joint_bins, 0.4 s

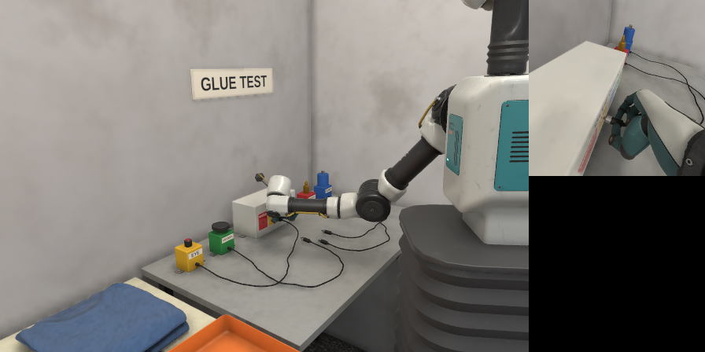R joints 29 20 57 -26 -82 123, 511 -544 43, 36 -22 -91, -52 -85 0, 2, tips 17 34 106, 19 58 108, 6 45 62, -10 42 56, -22 41 51. Torso joints 403. Base. Camera 312 785 569, 18 -95 -25, -98 -17 -4

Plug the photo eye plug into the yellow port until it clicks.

131 128 123 127 130 128 0 129 134 124 129 122 123 128 127 129 128 129 127 128 128 128 128 128 128 128
